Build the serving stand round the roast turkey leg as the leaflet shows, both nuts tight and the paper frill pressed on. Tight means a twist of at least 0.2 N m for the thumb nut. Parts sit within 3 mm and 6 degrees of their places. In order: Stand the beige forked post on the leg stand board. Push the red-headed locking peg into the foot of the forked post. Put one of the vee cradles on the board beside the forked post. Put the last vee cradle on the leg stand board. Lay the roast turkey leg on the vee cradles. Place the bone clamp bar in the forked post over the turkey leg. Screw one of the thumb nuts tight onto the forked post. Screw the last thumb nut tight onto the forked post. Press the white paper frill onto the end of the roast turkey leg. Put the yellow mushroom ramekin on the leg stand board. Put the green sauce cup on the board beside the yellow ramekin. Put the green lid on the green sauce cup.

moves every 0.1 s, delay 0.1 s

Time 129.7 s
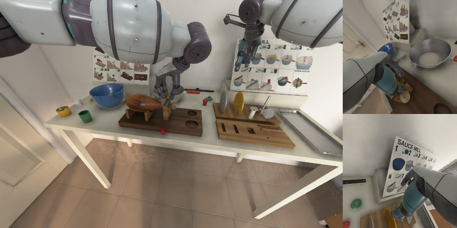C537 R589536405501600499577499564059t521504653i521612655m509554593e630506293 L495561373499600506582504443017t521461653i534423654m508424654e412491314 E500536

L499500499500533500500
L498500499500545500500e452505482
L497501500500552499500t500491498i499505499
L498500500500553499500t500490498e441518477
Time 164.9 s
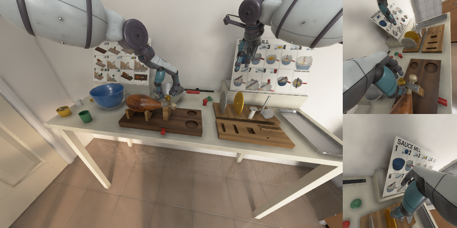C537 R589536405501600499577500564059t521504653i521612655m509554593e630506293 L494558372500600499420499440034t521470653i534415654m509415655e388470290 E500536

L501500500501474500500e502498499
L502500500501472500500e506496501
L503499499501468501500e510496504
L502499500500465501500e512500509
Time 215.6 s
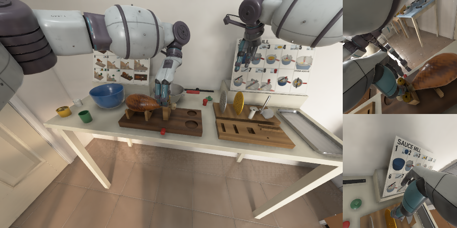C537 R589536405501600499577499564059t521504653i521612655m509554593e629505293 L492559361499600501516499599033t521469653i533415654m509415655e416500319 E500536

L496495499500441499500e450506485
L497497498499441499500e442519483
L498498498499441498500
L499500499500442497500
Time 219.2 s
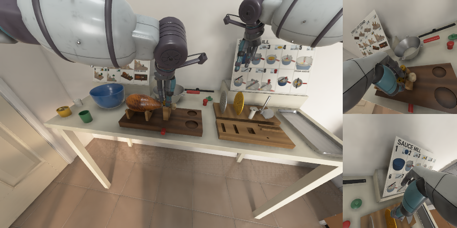C537 R589536405501600499577499564059t521504653i521612655m509554593e630505293 L493561360499600500524500403017t522460653i533423655m509422654e392489304 E500536

L498500499500551498500
L498499499500547498500e461526481
L498499500500544498500
L498499500500542498500
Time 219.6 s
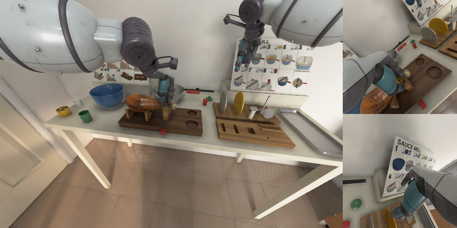C537 R589536405501600499577499564059t521504653i521612655m509554593e630505293 L492561359498600501457500410016t523460653i533423654m509423654e373498296 E500536

L498499501499540498500e485524496
L498499501499539499500e492533504
L499499501499539499500
L499500501499540499500
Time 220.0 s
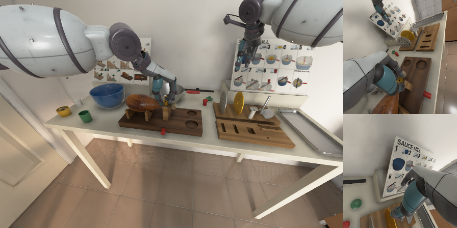C537 R589536405501600499577499564059t521504653i521612655m509554593e630505293 L491561359499600501416500446017t523460653i533423654m509422654e367509295 E500536

L499499502499541499500
L499499501499544500500
L500499501499546500500e526521524
L501499502499551500500t498491498
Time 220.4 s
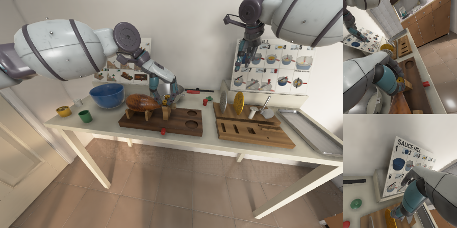C537 R589536405502600499577499564059t521504653i521612655m509554593e630505293 L491561360500600501400500502017t523460653i533423654m509422654e371521301 E500536

L501499502499556501500e546512532
L501500502499559501500e555507534
L502500502500560502500e560494532
L502500502500560502500e559491527
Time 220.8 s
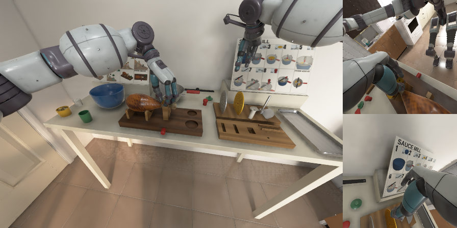C537 R589536405502600499577499564059t521504653i521612655m509554593e630505293 L491561360502600501429501570017t521460653i533424654m509422654e387527313 E500536

L503499502500560502500e559484523
L503500501500555503500e550472515
Re500500500 L503500500501548503500e541445504
L502499499501542503500t500492497i500504499m500505498e535432496
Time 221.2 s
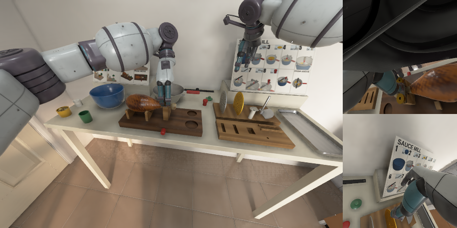C537 R589536405501600499577499564059t521504653i521612655m509554593e630505293 L492561361502600500500500600017t521460653i533424654m509422654e407522321 E500536

L500498499500530502500t500497499i500502500m500502499e526444493
L500498500500517502500t500499500i500499500m500499500e516469495
Lt500500501
Lt499500500i500499500m500499500
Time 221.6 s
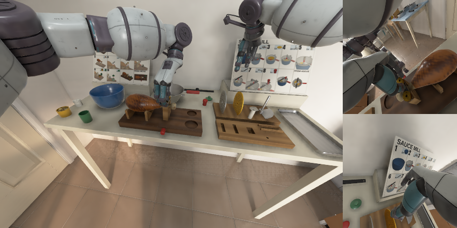C537 R589536405501600499577499564059t521504653i521612655m509554593e630505293 L492561361500600500535500594019t521462653i534423654m509421654e417502320 E500536

Lt500501500i500499500m500499500
Lt500502499i500497500m500498500
L500500500500501500500t500507499i500494500m500494500
L500500500i500494500
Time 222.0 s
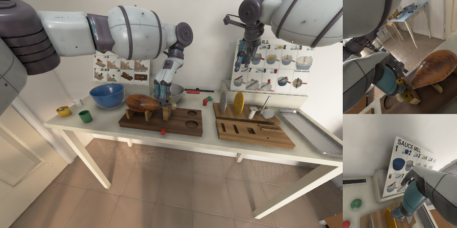C537 R589536405501600499577499564059t521504653i521612655m509554593e630505293 L492561361500600500535500594023t521463653i533420654m509419654e418501320 E500536

L500500500500500500500t500505500
L500498500500491500500
L499494500500471500500e485495494
L498491501500452500500e473493490
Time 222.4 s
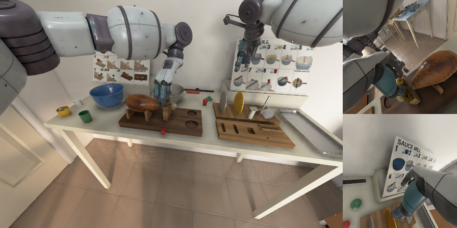C537 R589536405501600499577499564059t521504653i521612655m509554593e630505293 L492560361500600500529500596033t521469653i534416654m509414655e417501320 E500536

L497491501500443499500t501501501e460493485
L497495500500441498500e447509484
L497497499500441498500e440522483
L497499498499441498500
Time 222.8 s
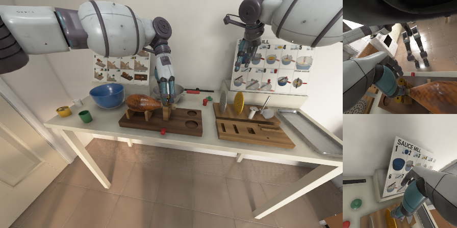C537 R589536405501600499577499564059t521504653i521612655m509554593e630505293 L491558361499600501454498589034t521470654i533415654m509414655e404500315 E500536

L498500498499442498500e442502469
L500499498500442498500e449484463
L501498497501444498500
L500498497501447497500e466469461
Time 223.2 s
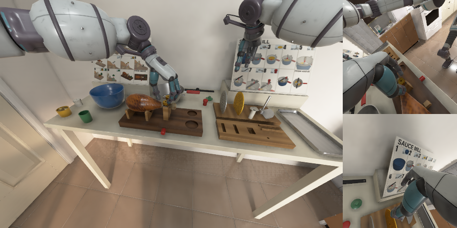C537 R589536405501600499577499564059t522504653i521612655m509554593e630505293 L491558360498600500404498528034t522470654i534415654m509414655e383501304 E500537

L500499498501452497500
L500500499501457498500e491455467
L502500498501461498500
L502499498501466499500
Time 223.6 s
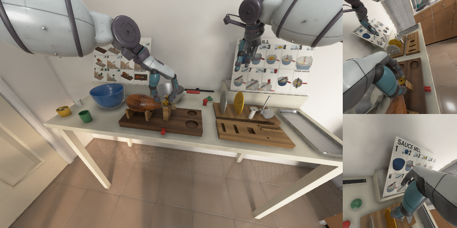C537 R589536405501600499577499564059t521504653i521612655m509554593e630505293 L491558360499600499406499465034t522470654i534415654m509414655e375486291 E500536

L501500498501470499500e509468483
L500500499501472500500e504486492
L500501500501472500500e501498499
L501500501500470500500e506496502
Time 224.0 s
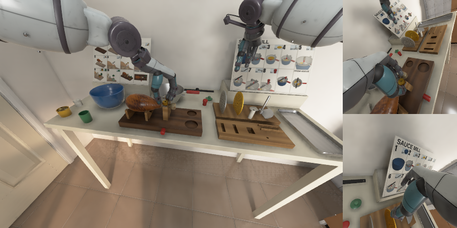C537 R589536405501600499577499564059t521504653i521612655m509554593e630505293 L491557359500600500429500430034t522470654i534415654m509414655e377473284 E500536

L501501500500467500500e509496505
L502500499501466501500e511502511
L502500500501461501500e513512520
L502501501501454501500e519521531
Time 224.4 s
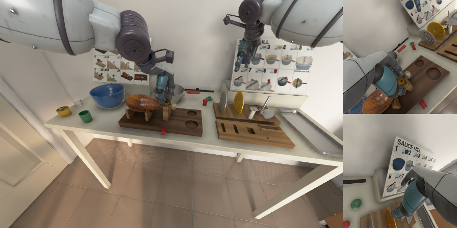C537 R589536405501600499577499564059t521504653i521612655m509554593e630505293 L492557359500600500466500406034t522470654i534415654m509414655e380473286 E500536

L502501502500448501500e527530541
L502501502500446501500e535538547
L502502502500444501500e544529543
L502504501500443502500e555507533
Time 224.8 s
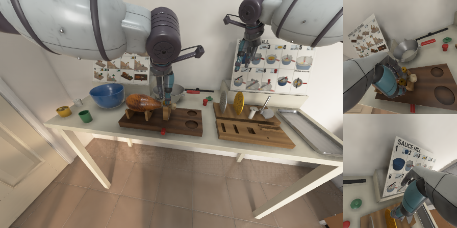C537 R589536405502600499577499564059t521504653i521612655m509554593e630505293 L492557360502600500536499407034t522470654i534415654m509414655e388484300 E500536

L502506501499447502500t500496500i500501501m500503500e557491522
L501508501499459502500t500493500i500505501m500506500e544491514
L499509501499473502500i500508500
L499506501500484502500t500494500m500505500
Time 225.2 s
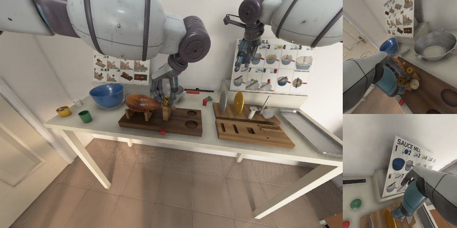C537 R589536405501600499577499564059t521504653i521612655m509554593e629505293 L492560360502600501585499448026t522465654i534418655m509419655e406485310 E500536

L499502500500492502500t500495500i500505500m500505500
L500500500500500501500t500497499i500501500m500501500
L500500499500513501500t501491497i499504498m500502498
L500501499500534500500t501485495i499507497m500505497e472501490
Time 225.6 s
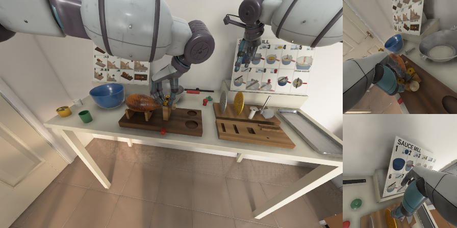C537 R589536405501600499577499564059t521504653i521612655m509554593e630505293 L492561360500600501589500454019t522462654i534423655m509422655e411486311 E500536

L500500498500551500500t501484495i499508497m500506497
L498499497500559499500i499508498m500507498e441509477
L497499498500560499500
L498499498501559499500e438523474
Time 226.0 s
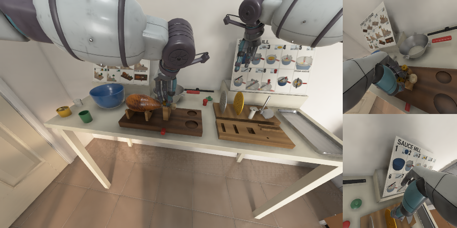C537 R589536405501600499577499564059t521504653i521612655m509554593e630505293 L493561360499600500540500409015t523459653i534424654m509423654e396488306 E500536

L498499499501556499500t499486496
L498499499500551498500e453527478
L497499499500547498500
L498499500500544498500e471524486
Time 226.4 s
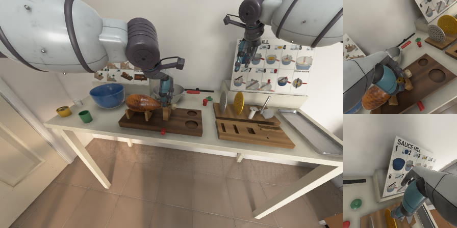C537 R589536405501600499577499564059t521504653i521612655m509554593e630505293 L492561359498600500468500405015t523459653i534424654m509423654e376497298 E500536

L498499500500541498500
L498499500499539499500
L498499501499538499500
L499499501499539499500e499524507
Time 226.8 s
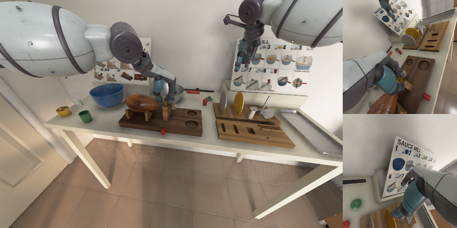C537 R589536405501600499577499564059t521504653i521612655m509554593e630505293 L491561359499600501422500437014t523458653i534424654m509423654e367506294 E500536

L499499501499539499500
L499499501499540499500
L499499502499543500500e518526521
L499500502499546500500
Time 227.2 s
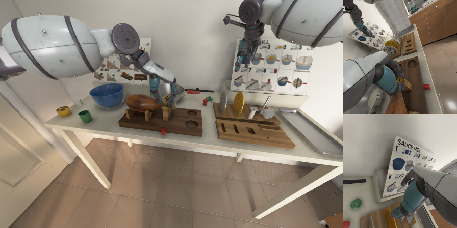C537 R589536405501600499577499564059t521504653i521612655m509554593e630505293 L491561360500600501401500486014t523458653i534424654m509423654e369516298 E500536

L501500502499551501500e537518530
L501500502499556501500t498487496e548511534
L502499502500560501500
L502499502500561501500e560504533
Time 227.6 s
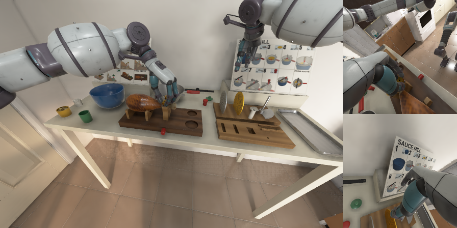C537 R589536405502600499577499564059t521504653i521612655m509554593e630505293 L491561360501600501417500555014t522459653i534424654m509423654e382524309 E500536

L502499501500558502500
L502500501500552503500e553495522
L502500500500547503500e544485515
L502499500500543503500e536459506
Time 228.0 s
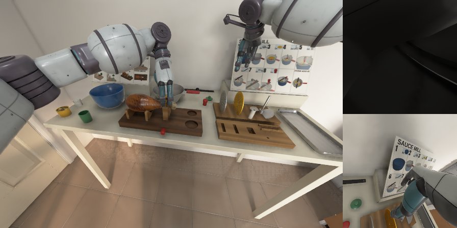C537 R589536405501600499577499564059t521504653i521612655m509554593e630505293 L491561361502600501478500598014t523459653i534424654m509424654e402526320 E500536

L501499499500538502500e531441499
L500499500501530502500e524445495
L499499500501521501500t496488496m500504498e517462495
L499499500500514501500t497495498i499503499m500501499e511477496
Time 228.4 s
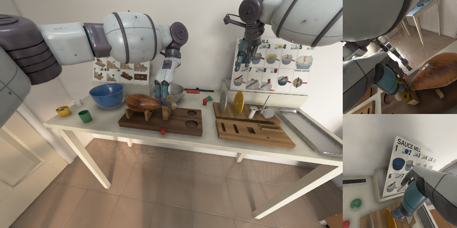C537 R589535405501600499577499564059t521504653i521612655m509554593e629505293 L492561361501600500525500597014t526459653i534424654m509425653e414508321 E500536

L499499500500509501500t499500500i500501500m500499500e507486497
Lt498500500i500499500m500498500
Lt498500500
Lt499500499m500498500
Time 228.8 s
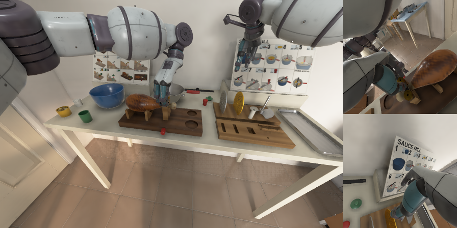C537 R589536405501600499577499564059t521504653i521612655m509554593e630505293 L492561361500600500535500594017t526461653i534422655m508424653e418501320 E500536

L500499500t499502499i500498499m501498500
Lt498506500i500494500m501493501
Lt497509500i500493500m501491500
Lt497506500m500494500
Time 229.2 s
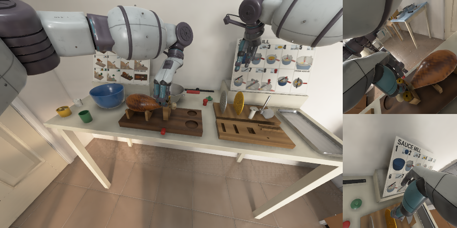C537 R589536405501600499577499564059t521504653i521612655m509554593e630505293 L492561361500600500535500594026t524465653i534418654m509418654e418501320 E500536

Lm500498500
Lt499501501
L500499500500496500500
L500496501500480500500e490495495
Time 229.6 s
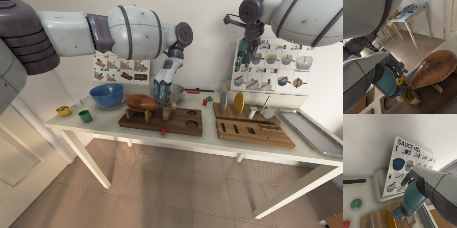C537 R589536405501600499577499564059t521504653i521612655m509554593e630505293 L492561361500600500535500594034t522469653i534415654m509414654e418501320 E500536

L499492501500462499500t499501500e480494493
L498491501500452499500e470495490
L497495500500450499500e462498487
L498498499500451499500e455508486
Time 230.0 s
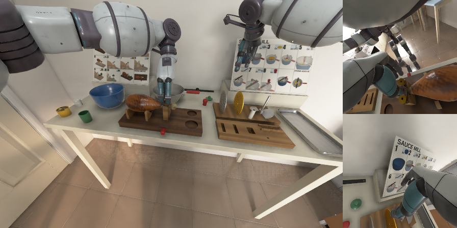C537 R589536405501600499577499564059t521504653i521612655m509554593e630505293 L492558361499600501485499599035t521470653i534415654m509414654e411499317 E500536

L498499498499451498500t500499500e448520485
L498499499499450498500
L498500499500450498500
L499502498500450498500e451508474
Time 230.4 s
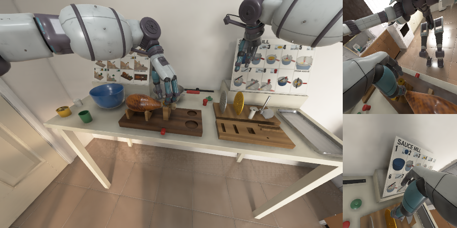C537 R589536405501600499577499564059t521504653i521612655m509554593e630505293 L491558361498600500426499567034t521469653i534415654m509414654e393503311 E500536

L501504497500453498500
L500508498500462498500
L501508499501472498500
L501507500501482498500
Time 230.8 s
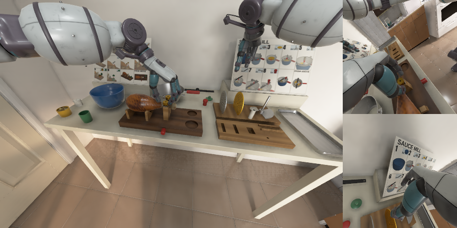C537 R589536405501600499577499564059t521504653i521612655m509554593e630505293 L491560360499600500401499515034t521469653i534415654m509414654e378503302 E500536

L501503500501490498500
L500501500500496499500
hold
hold
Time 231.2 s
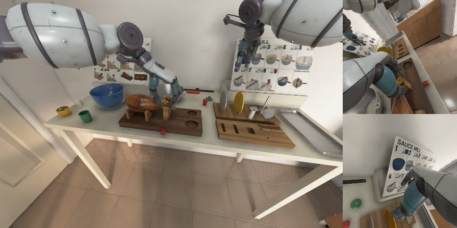C537 R589536405501600499577499564059t521504653i521612655m509554593e630505293 L491561360500600500400500502034t521469653i534415654m509414654e374502299 E500536

Lt500499500m500499501
Lt500496500i500503501m500503501
Lt500492500i500507500m500507500
L499501500t500490500i500509500m500510500e500495498
Lt500495500m500506500e500495498
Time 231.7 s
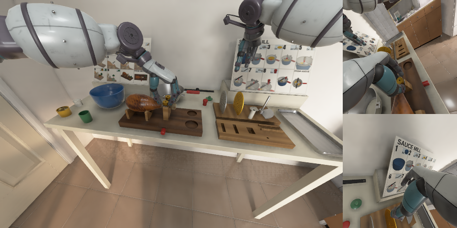C537 R589536405501600499577499564059t521504653i521612655m509554593e630505293 L491561360500600500400500502023t521463653i534420655m509419655e374503299 E500536

L500500500t500496500i500505500m499500500
Lt501493498i499503499m499505498
Lt502479493i498509497m499512495
Lt503475490i498511495m500514494
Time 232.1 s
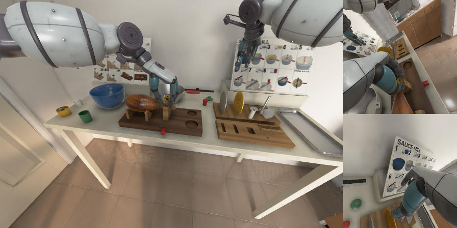C537 R589536405501600499577499564059t521504653i521612655m509554593e630505293 L491561360500600500400500502016t521459653i534424655m509422655e374501298 E500536

Lt502477492i498511496
Lt502477492i498512496m499514495
Lt502476491
Li498512496
L500499500500502500500
L500499501500507500500
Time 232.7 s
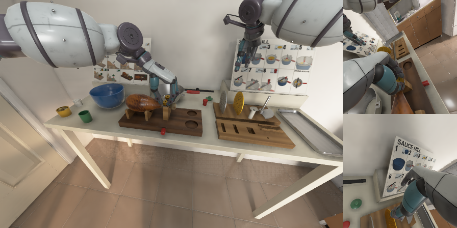C537 R589536405501600499577499564059t521504653i521612655m509554593e630505293 L491561360500600500400500503013t521458653i534425654m508423655e374501298 E500536

L500500501500514500500t502477492
L500500501500521500500
L500500500500525501500e516513516
L500500500500526501500
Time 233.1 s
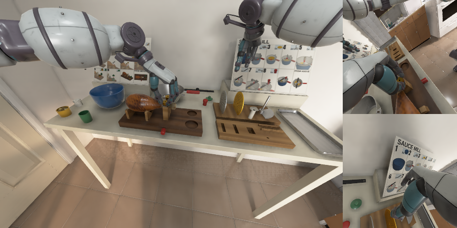C537 R589536405501600499577499564059t521504653i521612655m509554593e630505293 L491561360501600501403501524013t524458653i534424654m508425654e376505302 E500536

L500499500500526501500t498473489i498514495m500512494e520506515
L500500500500526501500t496471488i497517494m500512494
L500500500500526501500t495470488
L500500500500526501500t494471488i497518494e526503516
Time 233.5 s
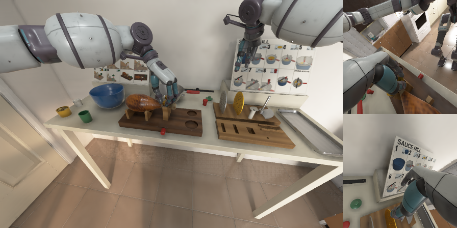C537 R589536405501600499577499564059t521504653i521612655m509554593e630505293 L491562360501600501417500556012t528457653i534423655m507426654e384509308 E500536

L500500500500524501500m501512494
L500500500500520501500t495473489i498518494m501511495
Lt495487496i499509498m501505498
L499499499500502501500t498500500i499500500m499500500
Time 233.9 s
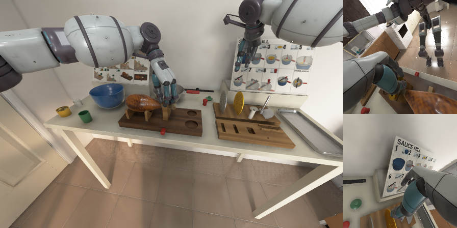C537 R589536405501600499577499564059t521504653i521612655m509554593e629505293 L491561361501600501437500578012t530457653i534423655m508426654e392511313 E500536

L498499499500496501500t498501500i499499500m499499500
L499500499500494500500
L500500500500495500500t499500500i500499500m500500499
Lt499501500i500498500m500499500
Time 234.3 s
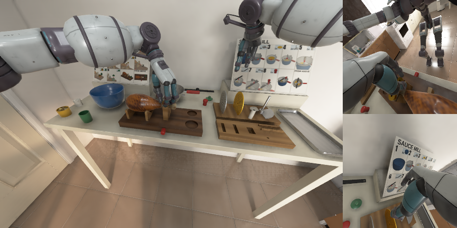C537 R589536405501600499577499564059t521504653i521612655m509554593e630505293 L491561360500600501433500574016t529459653i534422655m507424654e392511313 E500536

L500500500500499500500t498506500i500495500m500495500
Lt494511500i500493500m501490500
Lt494509500m502491500
Lt495504500i500498499m502496500
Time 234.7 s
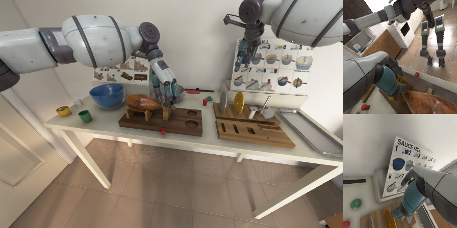C537 R589536405501600499577499564059t521504653i521612655m509554593e630505293 L491561360500600501432500573031t525467653i534415655m507416654e391511312 E500536

hold
L500500500500497500500
L500500500500485500500e487493491
L499500500500472500500
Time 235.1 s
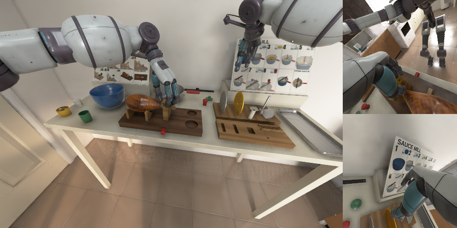C537 R589536405501600499577499564059t521504653i521612655m509554593e630505293 L491561360500600501430500571034t522469653i534415654m509414654e391511312 E500536

L498499499500462500500e466488476
L499499498500458499500t500497500i500501500m500501500
L500499499500461498500t500493500i500504500m500505500e471484475
L501500499500469498500t499490500i500507500m500508500
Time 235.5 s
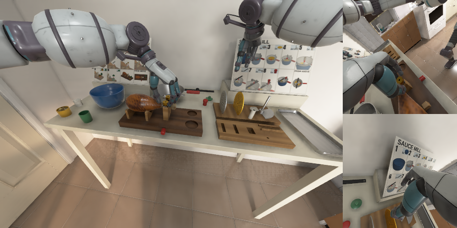C537 R589536405501600499577499564059t522504653i521612655m509554593e630505293 L491561360499600500404499527032t522467653i534415654m509415654e381507305 E500536

L501499500501480499500t499490500i500510500m500510500
L500500500501489499500t500496500i500509500m500504500
L500500500t500499499i500499500m500500499
Lt502484495i499504498m500506497
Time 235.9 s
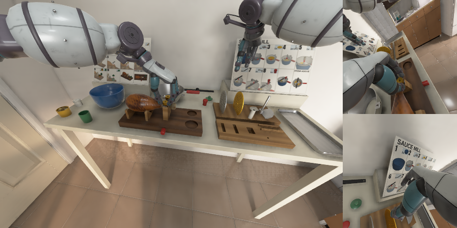C537 R589536405501600499577499564059t521504653i521612655m509554593e630505293 L491561360500600500400500502018t521461654i534424655m509422655e374502299 E500536

Lt504471490i498510496m499513495
L500500500500501500500t505465485i497516494m499517493
L500499500500505500500i497517494m499517492
L500499500500510500500t505467486i497517494m499518492e507504507
